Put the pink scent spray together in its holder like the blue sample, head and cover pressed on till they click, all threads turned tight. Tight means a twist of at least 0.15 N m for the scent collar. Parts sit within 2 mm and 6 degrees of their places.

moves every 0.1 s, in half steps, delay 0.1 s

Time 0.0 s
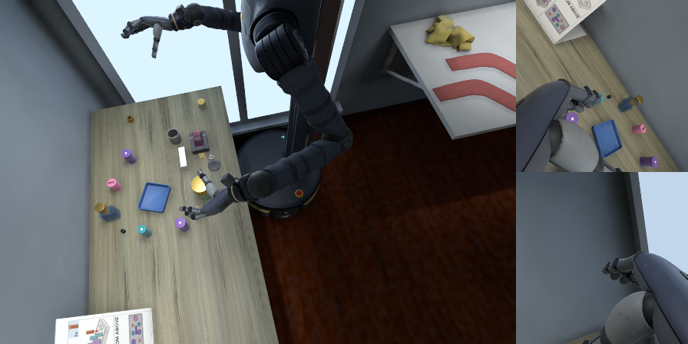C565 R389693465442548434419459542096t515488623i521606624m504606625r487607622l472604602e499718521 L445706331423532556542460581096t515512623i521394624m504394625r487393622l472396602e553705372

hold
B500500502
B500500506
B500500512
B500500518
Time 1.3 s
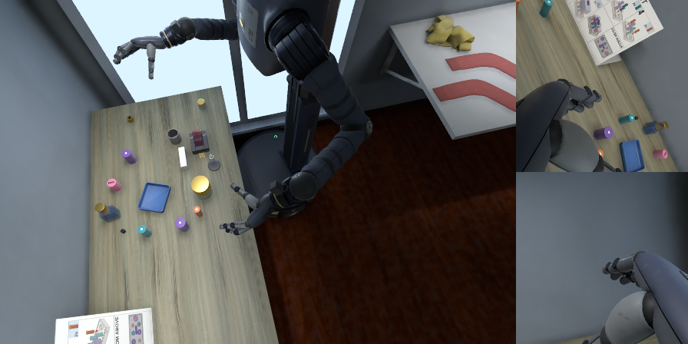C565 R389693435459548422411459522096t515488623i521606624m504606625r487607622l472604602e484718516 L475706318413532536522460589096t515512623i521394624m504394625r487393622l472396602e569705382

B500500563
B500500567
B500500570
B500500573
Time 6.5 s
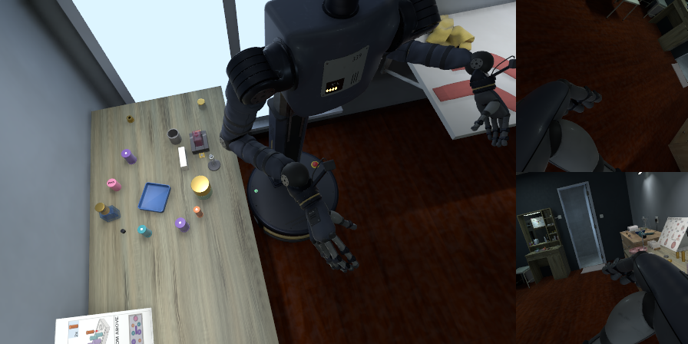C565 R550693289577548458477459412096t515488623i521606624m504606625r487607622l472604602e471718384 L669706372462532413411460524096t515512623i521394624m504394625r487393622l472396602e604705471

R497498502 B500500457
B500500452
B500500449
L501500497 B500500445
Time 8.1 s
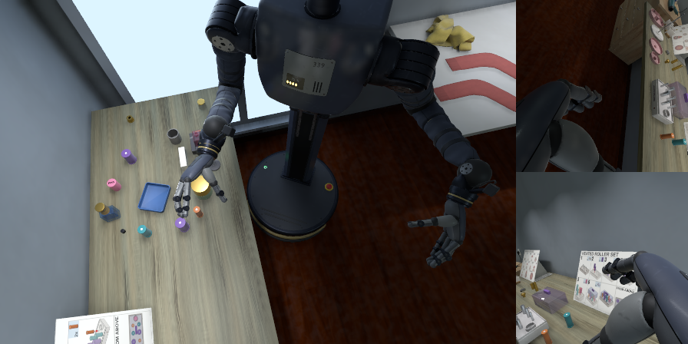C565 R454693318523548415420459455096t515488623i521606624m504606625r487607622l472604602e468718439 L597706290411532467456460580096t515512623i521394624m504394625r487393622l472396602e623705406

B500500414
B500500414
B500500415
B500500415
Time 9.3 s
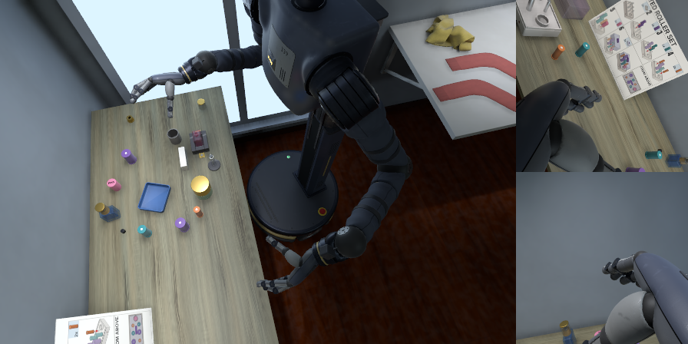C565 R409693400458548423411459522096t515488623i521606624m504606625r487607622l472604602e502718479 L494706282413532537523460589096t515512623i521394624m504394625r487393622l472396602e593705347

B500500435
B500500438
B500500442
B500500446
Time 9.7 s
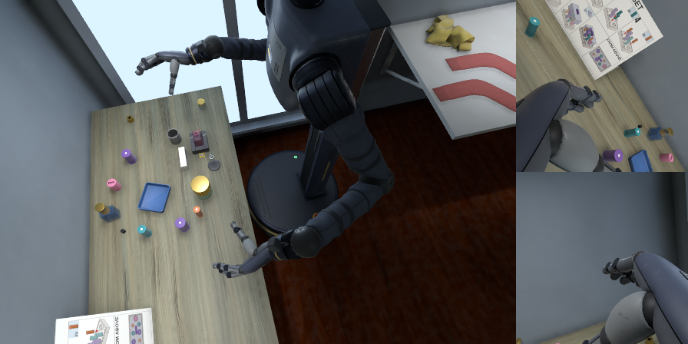C565 R409693425444548432418459539096t515488623i521606624m504606625r487607622l472604602e516718484 L468706292422532553540460583096t515512623i521394624m504394625r487393622l472396602e578705337

R501500497 B500500450
L502500499 B500500454
B500500459
B500500464
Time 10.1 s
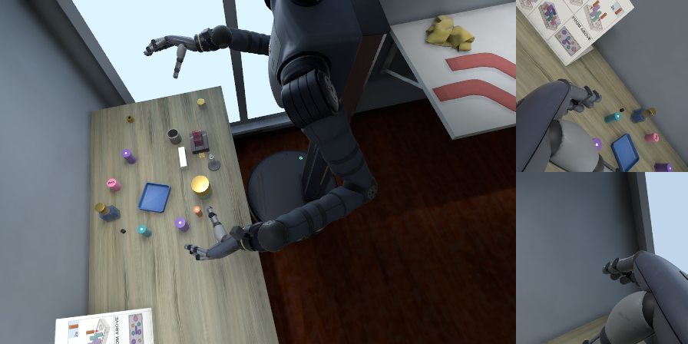C565 R412693444434548442424459551096t515488623i521606624m504606625r487607622l472604602e527718486 L451706304431532565552460576096t515512623i521394624m504394625r487393622l472396602e565705332

B500500469
B500500473
L502500499 B500500478
B500500484
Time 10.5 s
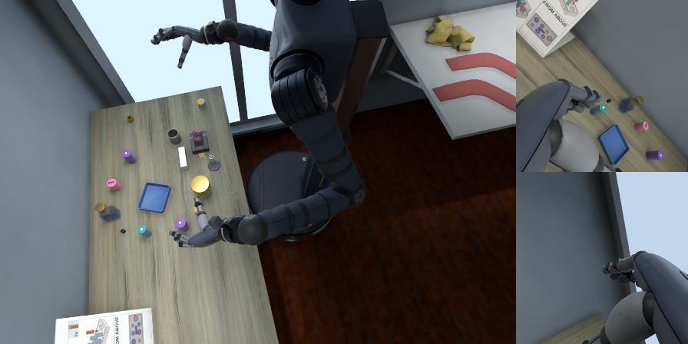C565 R415693455429548448430459558096t515488623i521606624m504606625r487607622l472604602e534718486 L441706312437532571559460570096t515512623i521394624m504394625r487393622l472396602e557705329

R499500498 L502500499 B500500490
B500500494
hold
hold
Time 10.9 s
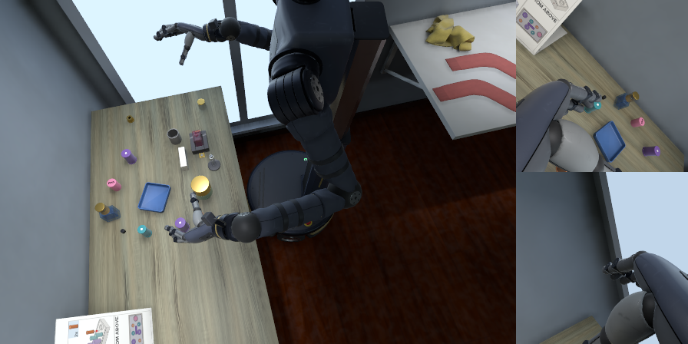C565 R416693458428548450431459560096t515488623i521606624m504606625r487607622l472604602e537718486 L438706315439532572561460569096t515512623i521394624m504394625r487393622l472396602e554705328

hold
R500504500 L500502500
R500512500e500512500 L500512500e500512500
R500526500e498528501 L500526500e500528500
R500538500e500540500 L500538500e500540500
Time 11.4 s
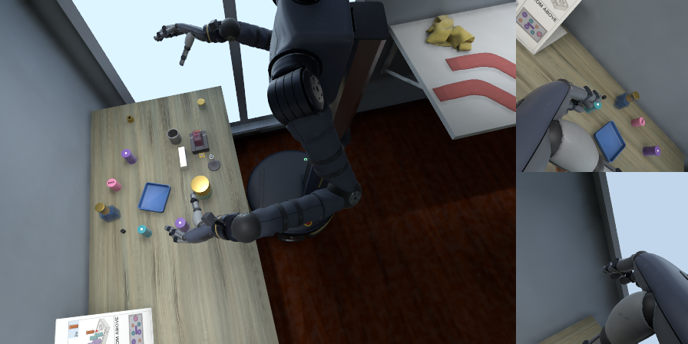C565 R416694458428548450431459560096t515488623i521606624m504606625r487607622l472604602e537719486 L438707315439532572561460569096t515512623i521394624m504394625r487393622l472396602e554706329

R500546500e503542498 L500546500e501542502
R500552500e508540498 L500552500e500544504
R500548500e504540500 L500548500e500542504
R500542500e500540500 L500540500e500540500
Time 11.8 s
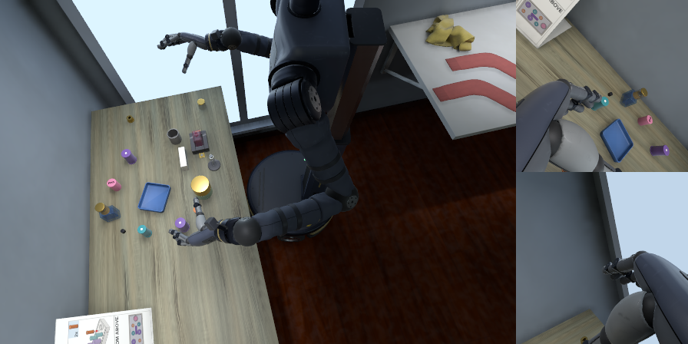C565 R416704458428548450431459560096t515488623i521606624m504606625r487607622l472604602e538728486 L438717314439532572561460569096t515512623i521394624m504394625r487393622l472396602e554715329

R500538500e500540500 L500538500e502540499
R500538500e500540500 L500538500e500540500
R500538500e500540500 L500538500e500540500
R500538500e500540500 L500538500e499540498
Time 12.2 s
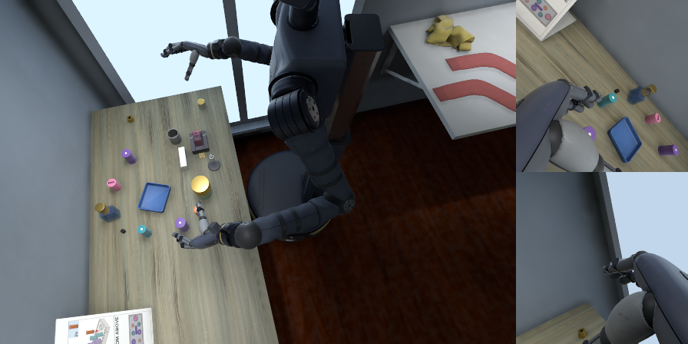C565 R416713458428548450431459560096t515488623i521606624m504606625r487607622l472604602e538737486 L438727314439532572561460569096t515512623i521394624m504394625r487393622l472396602e554724329

R500538500e500540500 L500538500e501540497
R500538500e498540501 L500538500e501540497
R500540500e500540500 L500540500e500540500
R501536502e498540501 L500536500e500540500
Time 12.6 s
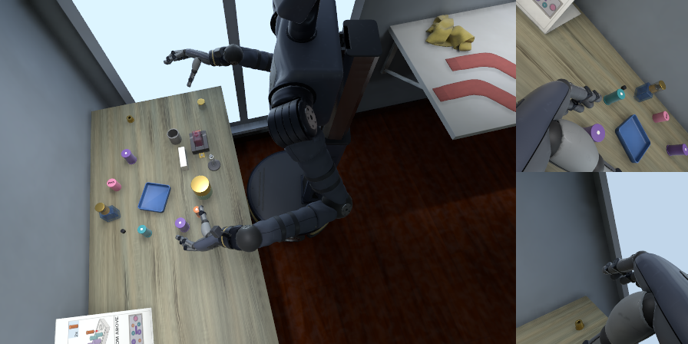C565 R416722458428548450431459560096t515488623i521606624m504606625r487607622l472604602e538746486 L438735314439532572561460569096t515512623i521394624m504394625r487393622l472396602e554733329

R501528502e493542504 L501526502e500538496
Re493526504 L500512500e499522494
R500502500 L500504500
hold
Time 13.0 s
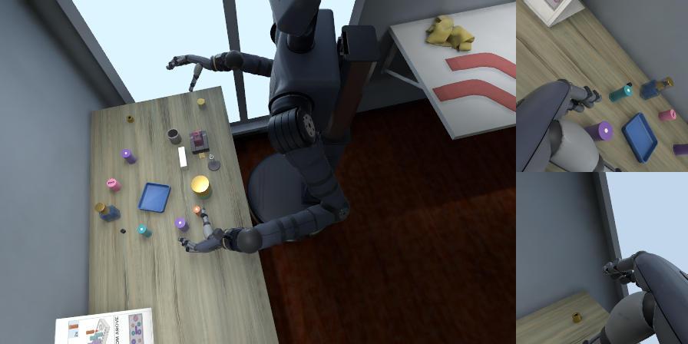C565 R416728458428548450431459560096t515488623i521606624m504606625r487607622l472604602e536754486 L438741314439532572561460569096t515512623i521394624m504394625r487393622l472396602e554740328

hold
hold
hold
Ri499500500m500490500r500497501
Ri497500500m500466493r500476499l501488505 L500500500
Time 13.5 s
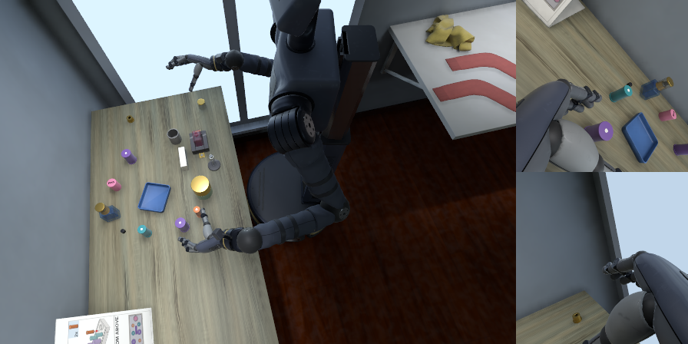C565 R416728458428548450431459560096t515488623i521606624m504606625r487607622l472604602e537753486 L438741314439532572561460569096t515512623i521394624m504394625r487393622l472396602e554740328

Ri495500500m501446471r501442481l505457504
Ri495500500m502452457r502441455l507438480
Rm501475463r503464451l505452456
Rl503480459
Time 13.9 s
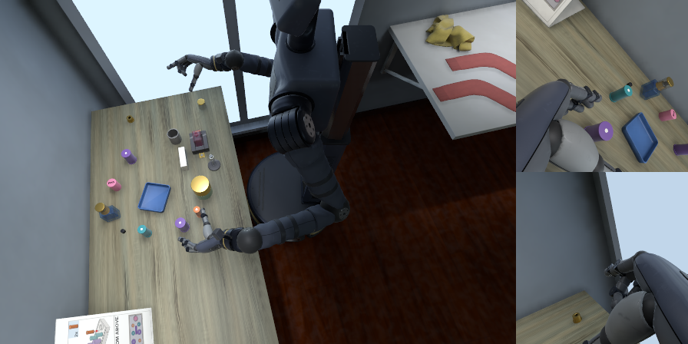C565 R416728458428548450431459560073t515488623i516605624m505547589r489542589l478547595e537753486 L438741314439532572561460569096t515512623i521394624m504394625r487393622l472396602e554740328

Rm501498493
Rm501500495r500500497l500501492
Rm500500496r500500498
Rr500500498
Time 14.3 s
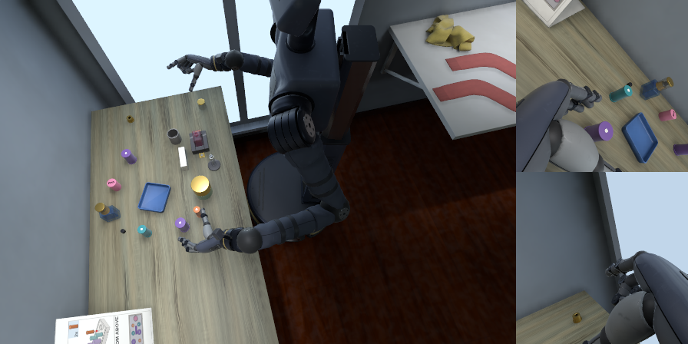C565 R416728458428548450431459560072t515488623i515605624m506544576r490539570l479539561e537753486 L438741314439532572561460569096t515512623i521394624m504394625r487393622l472396602e554740328

Rr500500498
hold
R500500496500498500500t500506502i500488502r500501498
R505502488501494497500t500512502i500483502
R509506475503486494500t500511501i500485501
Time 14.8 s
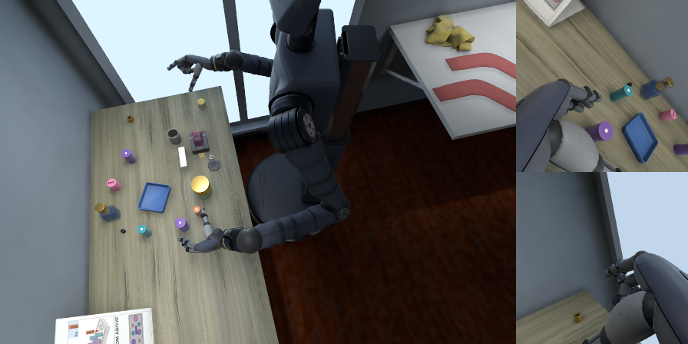C565 R416728458429548449430460559065t515491624i515598625m506544575r490540567l478539560e537753486 L438741314439532572561460569096t515512623i521394624m504394625r487393622l472396602e554740328

R516510455503476489500t500511500i500489500
R522512437506468485500t500509500i500489500
R527518421508460482500t500510500i500489500
R531520412507454480500t500510500i500489500
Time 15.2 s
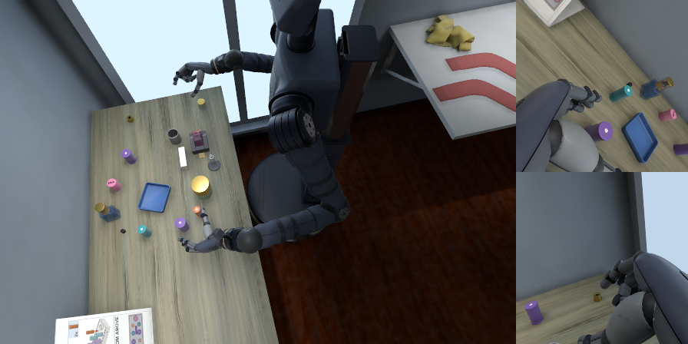C565 R421731446444556439417464543042t515505625i515581626m506543575r490540566l478539560e533752495 L438741315439532572561460569096t515512623i521394624m504394625r487393622l472396602e554740328

R532524409509452479500t500509500i500488500
R532526409509450479500t500509500i500494500
R531528407508450477500t500509500i500494500
R529530408508452477500t500510500
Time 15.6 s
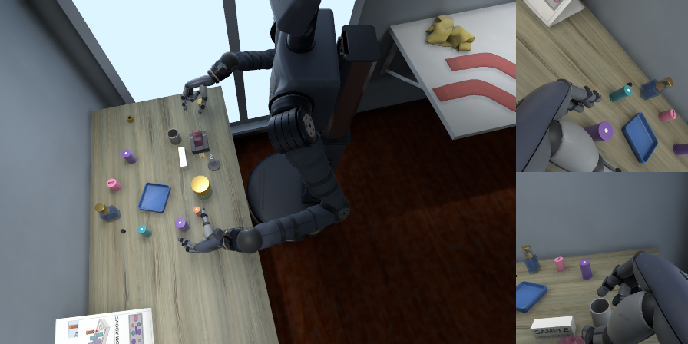C565 R429737425479567429403477508024t515517625i515570626m506543574r490540566l478539560e519749505 L438741315439532572561460569096t515512623i521394624m504394625r487393622l472396602e554740328

R528532407509452479500t500507499i501489498m500500499r500500499l500500499
R528532411507454480500t500502499i500499499m501500500r500500499
R525530422506458483500t500503500m500500501r500501500
R518524437506466485500i499504501m500500501r500500501
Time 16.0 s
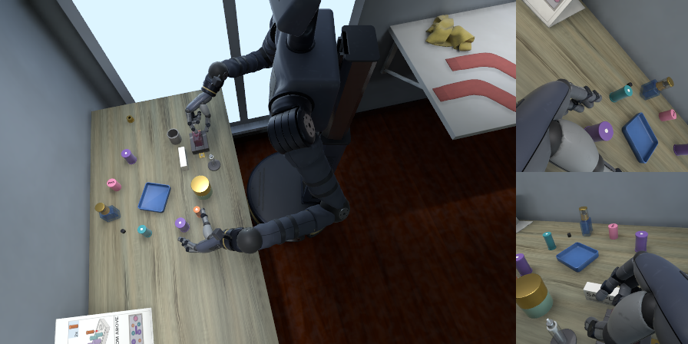C565 R437744406514572432404493473014t515525624i516564625m507543574r490540566l478539559e501748503 L438741314439532572561460569096t515512623i521394624m504394625r487393622l472396602e554740328

R511516457503478489500
R508510477502488495500
hold
hold
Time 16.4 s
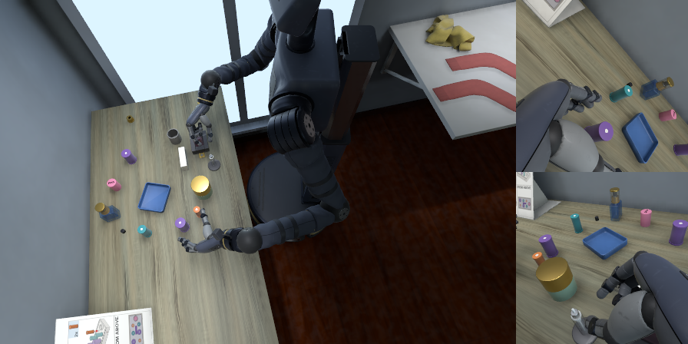C565 R441747398529572437409500459013t515527625i515567626m506543575r490540566l478539559e492747499 L438741314439532572561460569096t515512623i521394624m504394625r487393622l472396602e554740328

R498500501500500500500
R499500498
R500502496
R504506491
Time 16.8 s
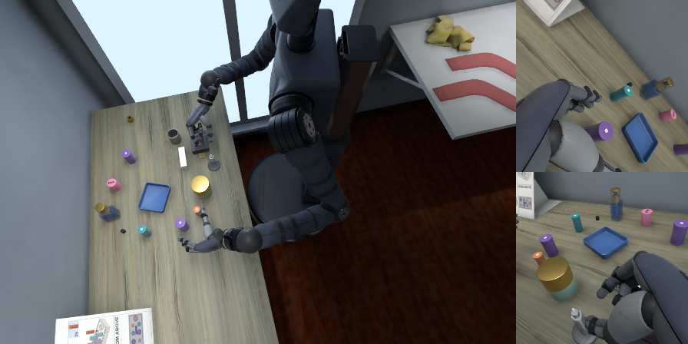C565 R440747398529572437409500458013t515527625i515567626m506543575r490540566l478539559e492747499 L438741314439532572561460569096t515512623i521394624m504394625r487393622l472396602e554740328

R509514483
R514526472
R516532466
R513532470
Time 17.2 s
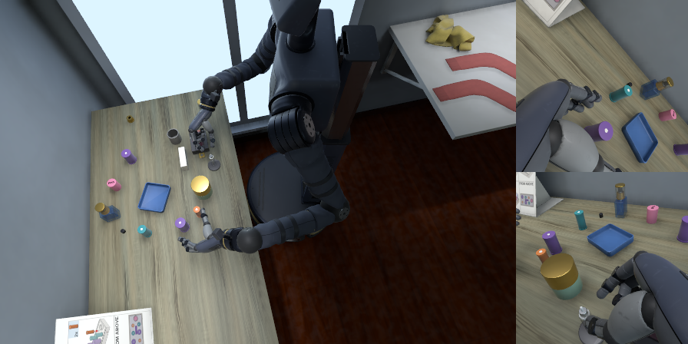C565 R443752393529572437409500458013t515527625i515567626m506543575r490540566l478539559e494748496 L438741315439532572561460569096t515512623i521394624m504394625r487393622l472396602e554740328

R511526475t499506500i500494500
R507518484
R504510491t500506500i501493500
Rt500506500i501494500
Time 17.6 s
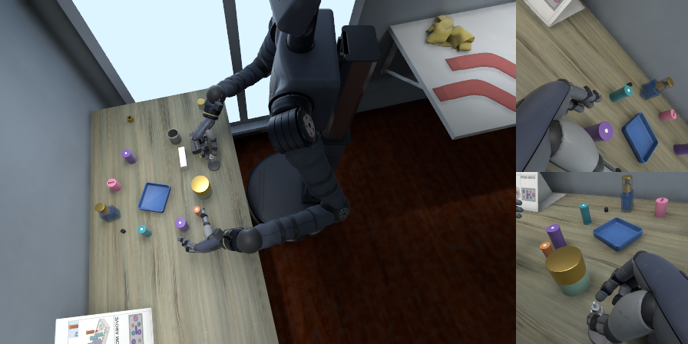C565 R445757389529572437409500458005t515532625i515562626m506543575r490540566l478539559e496750492 L438741314439532572561460569096t515512623i521394624m504394625r487393622l472396602e554740328

Rt500505500i501494500
Rt500501499
Rt501505498i501494498m500500499r500500499
Rt501510496i501490496m500500497r500500497l501501498
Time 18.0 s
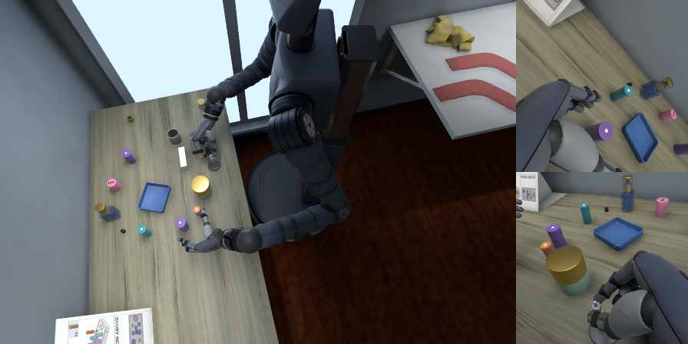C565 R445757388529572437409500458002t515534625i516558626m506543575r490540566l478539559e497750492 L438741314439532572561460569096t515512623i521394624m504394625r487393622l472396602e554740328

Rt501514495i501489495l501501497
R500496500t501512496i502490496m500500497r500500497
R500490500t501510497m500500497r500500497l501500498
R500478500i502490497m500500497r500500497l500500498
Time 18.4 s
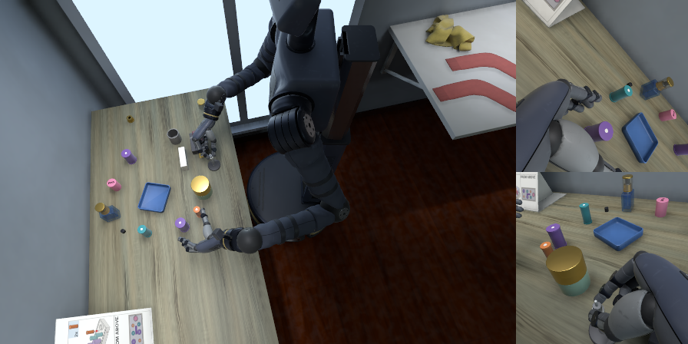C565 R445756388529572437409500458000t515535624i516557625m506544571r490540563l479540556e497750492 L438741314439532572561460569096t515512623i521394624m504394625r487393622l472396602e554740328

R500462500m500500497r500500497l500500498
R499448503499502498500t501509498i501491497m500500497r500500497l500500498
R497438506499504498500m500500497l500501498e470490496
R491434517500510500500m500500497r500501497l500501498
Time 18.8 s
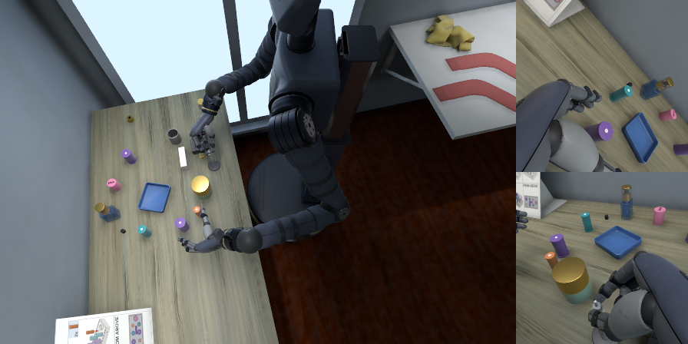C565 R445747389528572436409500460000t515535624i516557626m506544567r490540559l479540554e494750490 L438741314439532572561460569096t515512623i521394624m504394625r487393622l472396602e554740328

R481440536502520499500m500500497l500501498
R470454553500530500500
R459472571500540500500m500501498r499501499l500501499
R457486579500546500500
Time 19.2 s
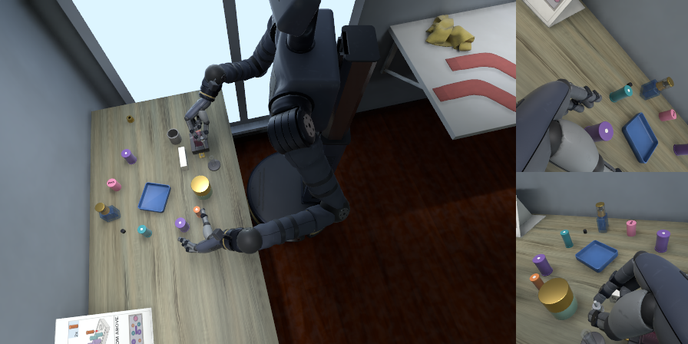C565 R439736398516572432403500477000t515535625i516557626m506544564r490541557l478541551e490748491 L438741314439532572561460569096t515512623i521394624m504394625r487393622l472396602e554740328

R459496575500542500500
R467504560500534500500r500502499
R476508539500524500500
R487506521500514500500
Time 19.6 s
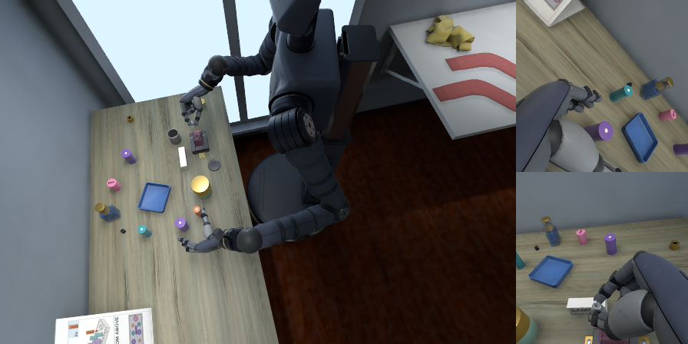C565 R430735412496572430400500506001t515535625i516557626m506545563r490542556l478542551e497749495 L438741315439532572561460569096t515512623i521394624m504394625r487393622l472396602e554740328

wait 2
R500500500
hold
R500502500
R502506499
R502514499
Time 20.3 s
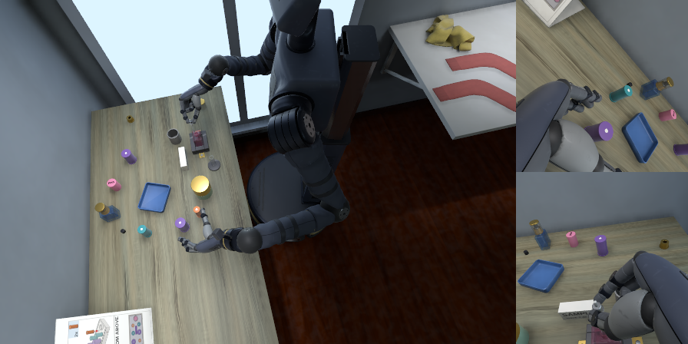C565 R429736414494572430400500509001t515535625i516557626m506545563r490543556l478542551e498750495 L438741314439532572561460569096t515512623i521394624m504394625r487393622l472396602e554740328

R500528500
R500542500
R500554500
R500558500
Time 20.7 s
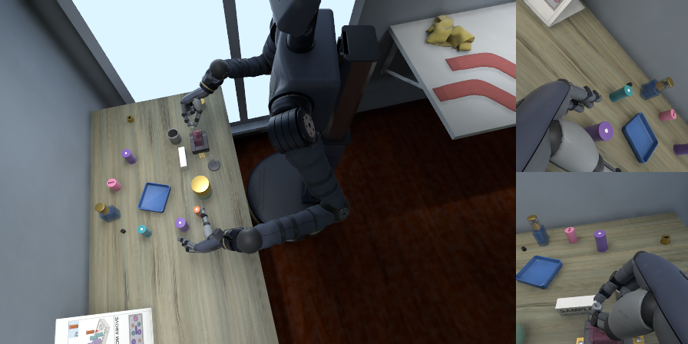C565 R429741414494572430400501509001t515535625i516557626m506545563r490543556l478542551e502751496 L438741314439532572561460569096t515512623i521394624m504394625r487393622l472396602e554740328

R501550502
R501536502
R500524500
R500514500
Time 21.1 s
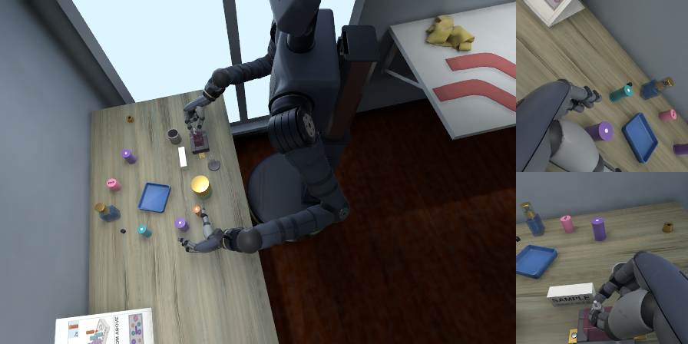C565 R429752414494572430400500509001t515535625i516557626m506545563r490543556l478542551e509751498 L438741314439532572561460569096t515512623i521394624m504394625r487393622l472396602e554740328

hold
hold
Rt502509497i501492497
Rt502505498i500498499m500499501
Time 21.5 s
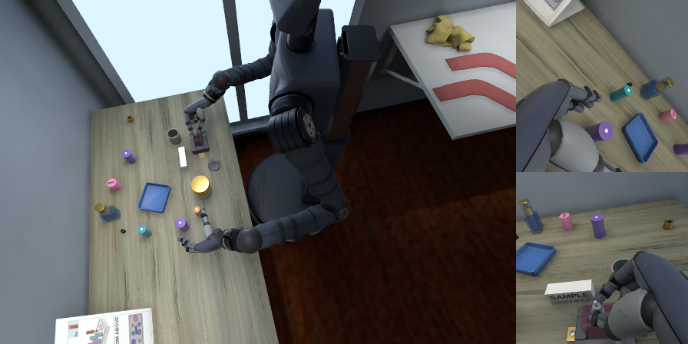C565 R429754414494572430400500509001t515535625i516557626m506545563r490543556l478542551e510751498 L438741314439532572561460569096t515512623i521394624m504394625r487393622l472396602e554740328

Rt501491502i501512502m499495514r500500501
Rt500475503i502531503m498515548r500499502l500499501
Rt499459500i504535501m498548558r500498506l501499504
Rt500465497i504527498m499564541r500498508l500499505
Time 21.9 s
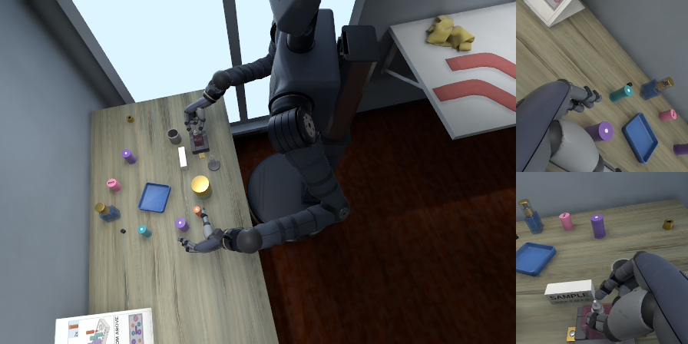C565 R429754414494572430400500509015t516526627i517572628m506540584r490543557l478541551e510751498 L438741314439532572561460569096t515512623i521394624m504394625r487393622l472396602e554740328

Rt500477496i506519496m502541513r500499504l500499503
Rt500489497i504512497m502519500r500500502l501498504
Rm501508500r500500502
hold
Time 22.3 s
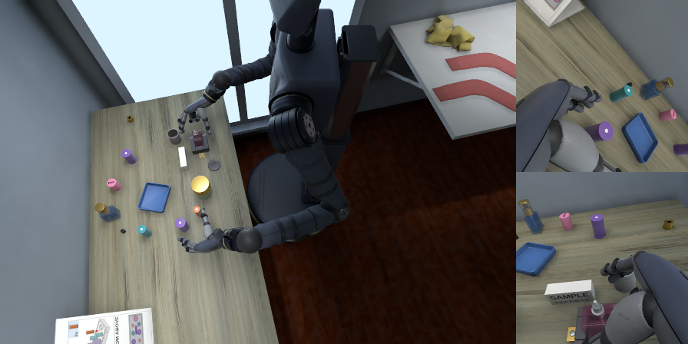C565 R429754414494572430400500509096t516490624i523604625m506600625r490541563l478539556e510751498 L438741314439532572561460569096t515512623i521394624m504394625r487393622l472396602e554740328

Rm500503500r500500502l500500501
Rl500501501
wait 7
R500498500
R500492500
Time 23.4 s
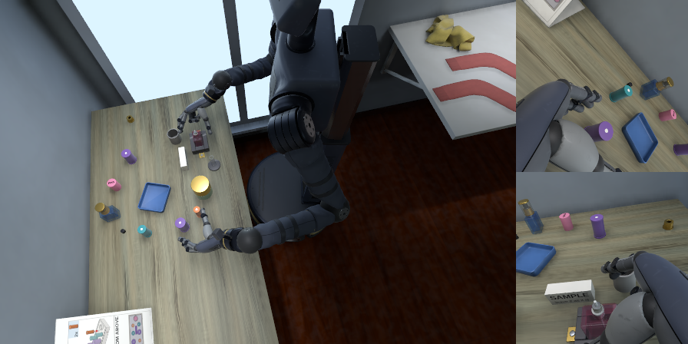C565 R429754414494572430400500509096t515488623i524606624m506606625r490541566l479539559e510751498 L438741314439532572561460569096t515512623i521394624m504394625r487393622l472396602e554740328

R496482500503500501500
R482474505505498502500e462492505
R466470512510494501500t500510502i500496501m500496500
R442478523514490501500t500518502i500488501m500488500
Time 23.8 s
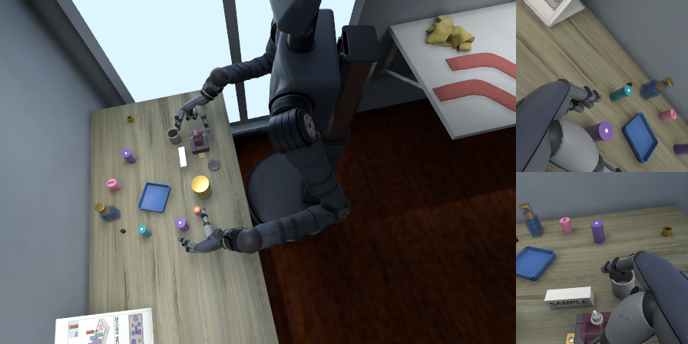C565 R426750415494574433400499508096t515488623i524605624m506606625r490541566l479539559e506751498 L438741314439532572561460569096t515512623i521394624m504394625r487393622l472396602e554740328

R421488530520486503500i500487501m500488500
R407498535525484504500t500511500i500489500m500488500
R401504536528484505500t500511500i500490500m500488500
R398508538528482505500t500513500i500490500m500488500
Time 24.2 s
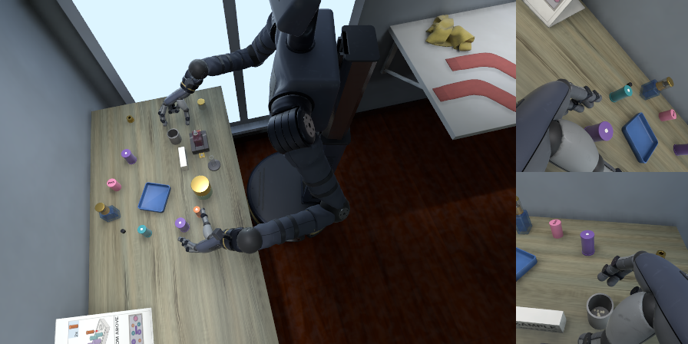C565 R408748422499584445400497497068t515507625i523590626m506591625r490541566l479539559e488744502 L438741315439532572561460569096t515512623i521394624m504394625r487393622l472396602e554740328

R398508538528482505500t500512500i500490500m500488500
R400510537528484505500t500503500i500489500m500489500
R400512535528484505500t500502500i500495500m500495500
R400514535528482505500t500498500
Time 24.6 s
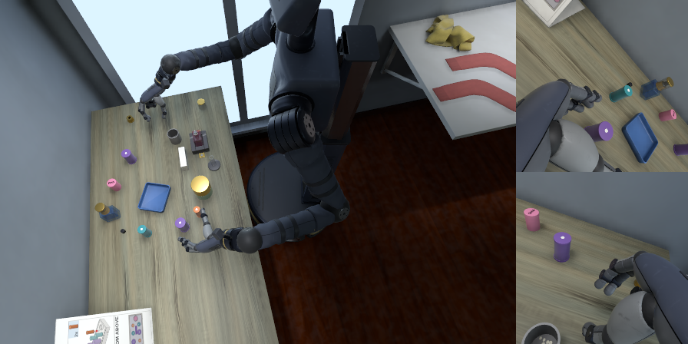C565 R386751431502593464402495483043t515518625i523576626m506576625r490541566l479539559e470733502 L438741315439532572561460569096t515512623i521394624m504394625r487393622l472396602e554740328

R401516536528482505500t500505499i500498499m500498499r500500499l500500499
R401522536529484507500t500503500i500497500m500498500r500499500l500499500
R405526534527484508500t500504500i500497500m500498500
R415528529523484505500t499500500i500499500l500500501
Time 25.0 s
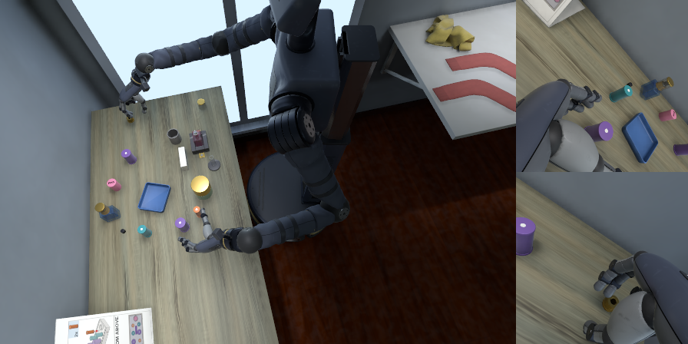C565 R364755439502599485405497469038t516521625i523574625m506574625r490540566l479539559e456721495 L438741315439532572561460569096t515512623i521394624m504394625r487393622l472396602e554740328

R428528524521486504500
R450522516516492505500
R472516511511496503500
R489510504
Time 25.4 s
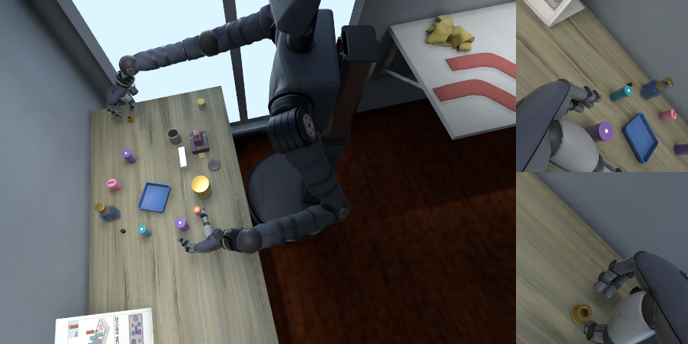C565 R350760445500600499408500460037t515521624i523573625m506573625r490540566l478539560e447710484 L438741314439532572561460569096t515512623i521394624m504394625r487393622l472396602e554740328

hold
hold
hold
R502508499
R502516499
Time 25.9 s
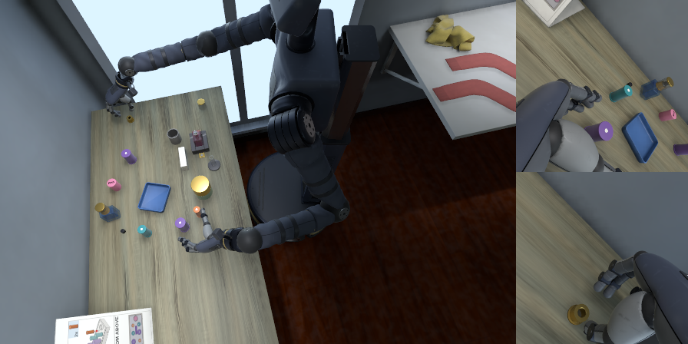C565 R349761445500600500408500460037t515521624i523573625m506573625r490540566l478539560e446709482 L438741314439532572561460569096t515512623i521394624m504394625r487393622l472396602e554740328

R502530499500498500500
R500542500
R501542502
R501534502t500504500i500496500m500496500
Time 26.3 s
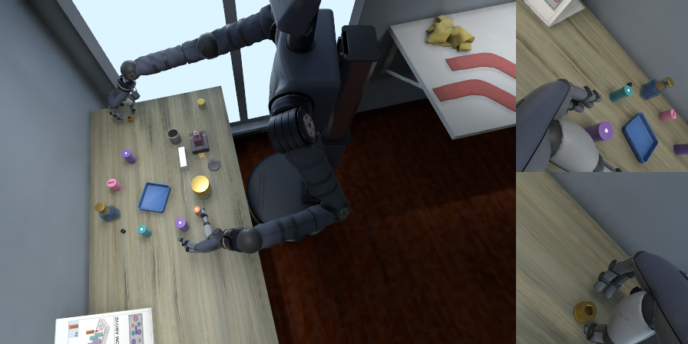C565 R349767445500600500409500459037t515521624i523573625m506573625r490540566l478539560e446710479 L438741314439532572561460569096t515512623i521394624m504394625r487393622l472396602e554740328

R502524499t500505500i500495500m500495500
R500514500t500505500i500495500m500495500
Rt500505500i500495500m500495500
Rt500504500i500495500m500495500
